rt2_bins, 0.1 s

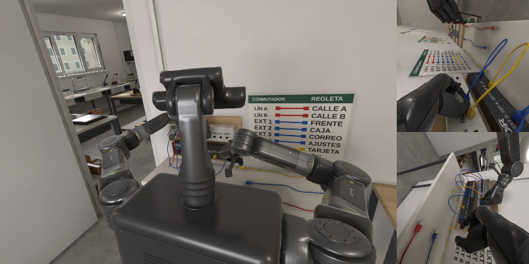R 458 41 1026, 60 -22 -77, 34 94 0, 9, tips 16 30 124, 16 63 125, 6 44 74, -10 41 66, -21 39 60. L 646 244 1050, 70 -7 -71, 9 100 -2, 0, tips 19 -38 123, 16 -60 126, 6 -45 62, -10 -43 56, -22 -42 51. Base. Camera -254 -143 1456, 84 40 -36, 40 -91 -10

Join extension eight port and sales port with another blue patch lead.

0 129 128 128 128 128 128 233 128 128 128 128 128 128 128 128 128 128 128 128 128 128 128 126 127 128 128 128 128 255 128 128 128 128 126 128 128 128 128 128 128 128 128 128 128 128 128 128
